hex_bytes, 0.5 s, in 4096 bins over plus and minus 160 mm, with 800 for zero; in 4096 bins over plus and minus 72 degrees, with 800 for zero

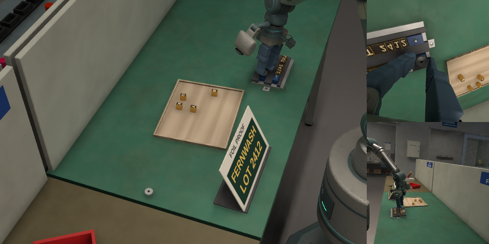R 231 1169 1424, -18 97 -16, -74 -24 -63, 27. Base. Camera 1225, -2 70 71, 100 3 0

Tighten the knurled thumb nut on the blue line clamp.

8837BA7F380E9851BDB22800800800
